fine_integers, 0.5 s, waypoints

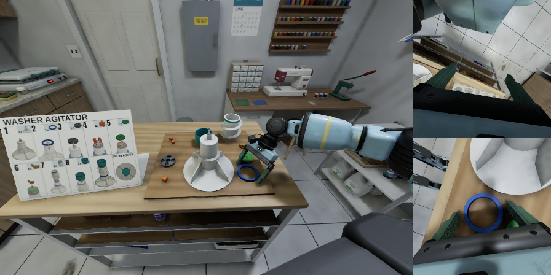R 482 -306 34, -11 48 -87, 97 24 1, 107. L 227 286 363, 0 0 -100, 0 100 0, 110. Base. Head -17 37. Camera 175 -26 492, 76 -24 -60, -30 -96 0
48230,-30559,3370,-16677,-21324,-4468,10700,22729,28649,36332,2,-31415,3,11000,0,0,0,-3006,6492

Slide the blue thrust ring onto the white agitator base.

48215,-30520,2932,-16679,-21332,-4476,8300,22725,28643,36336,3,-31412,6,11000,9,17,-4,-2999,6491
